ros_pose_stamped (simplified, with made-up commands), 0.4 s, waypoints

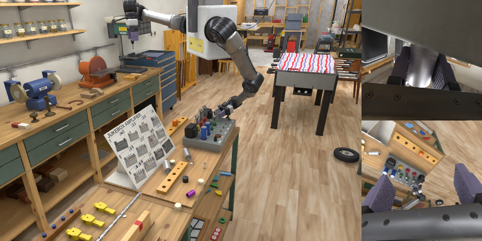R 415 -170 627, 0 0 -100, 0 -100 0, 94. L -73 0 119, 94 25 -25, -26 97 1, 36. Base. Camera 735 1448 808, -32 -86 -41, -93 36 -2
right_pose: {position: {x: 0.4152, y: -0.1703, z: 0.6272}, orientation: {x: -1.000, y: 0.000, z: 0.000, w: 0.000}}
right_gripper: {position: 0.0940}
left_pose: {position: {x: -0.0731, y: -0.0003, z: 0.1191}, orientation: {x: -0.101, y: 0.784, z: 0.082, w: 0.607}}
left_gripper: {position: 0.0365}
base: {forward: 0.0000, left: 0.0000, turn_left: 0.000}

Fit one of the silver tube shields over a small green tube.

right_pose: {position: {x: 0.4154, y: -0.1703, z: 0.6271}, orientation: {x: -1.000, y: 0.000, z: 0.000, w: 0.000}}
left_pose: {position: {x: -0.0723, y: 0.0000, z: 0.1110}, orientation: {x: -0.101, y: 0.785, z: 0.082, w: 0.606}}
left_gripper: {position: 0.0002}
base: {forward: -0.0001, left: -0.0001, turn_left: 0.000}
